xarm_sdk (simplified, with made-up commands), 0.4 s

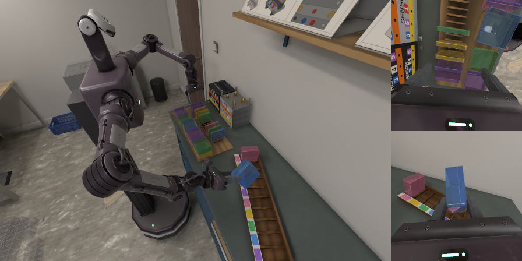R 478 -443 238, 95 4 -32, 16 -92 36, 41. L 492 268 201, 5 -3 -100, -98 -19 -4, 110. Base. Camera 257 -844 943, 13 72 -68, 96 -26 -10
right.set_servo_cartesian([478.3, -442.7, 237.5, 131.2, -61.3, 55.1])
right.set_gripper_position(320)
left.set_servo_cartesian([491.5, 268.4, 200.9, -177.7, -2.3, -79.4])
left.set_gripper_position(850)
base.move(0.0, 0.0, 0.0)

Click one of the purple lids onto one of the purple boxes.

right.set_servo_cartesian([480.4, -548.9, 239.7, 166.1, -55.6, 7.9])
right.set_gripper_position(289)
left.set_servo_cartesian([502.5, 320.9, 179.2, -179.0, 14.8, -81.4])
base.move(0.0, -0.1, 0.0)
